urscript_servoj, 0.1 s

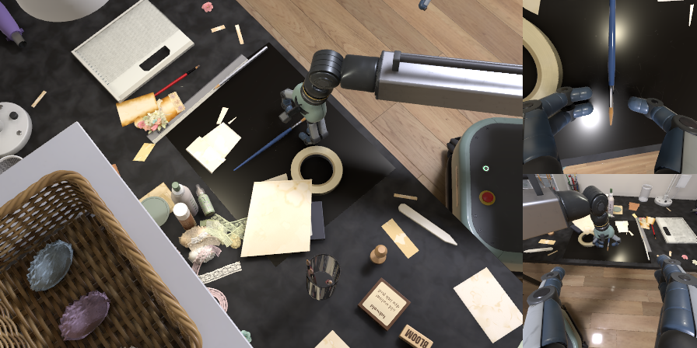R joints 12 104 12 46 -75 25, 596 -116 267, 56 59 -58, 76 -65 7, 126, tips 0 -75 146, 12 74 147, -12 74 147. L joints -7 85 261 -3 -72 139, 780 93 8, 23 1 -97, 65 -75 14, 44, tips 0 32 130, 12 -30 131, -12 -29 131. Torso joints 545. Camera 727 697 1206, 10 -37 -93, -99 -10 -6
servoj([0.2170, 1.8153, 0.012, 0.8105, -1.3024, 0.4413]) # right
rq_move(0) # right
set_thumb([0.000, -0.075, 0.146]) # right
set_index([0.012, 0.074, 0.147]) # right
set_middle([-0.012, 0.074, 0.147]) # right
servoj([-0.1195, 1.4855, 0.261, -0.0440, -1.2580, 2.4267]) # left
rq_move(165) # left
set_thumb([0.000, 0.032, 0.130]) # left
set_index([0.012, -0.030, 0.131]) # left
set_middle([-0.012, -0.029, 0.131]) # left
set_torso([0.545])

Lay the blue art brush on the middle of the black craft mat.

rq_move(161) # left
set_middle([-0.012, -0.032, 0.131]) # left
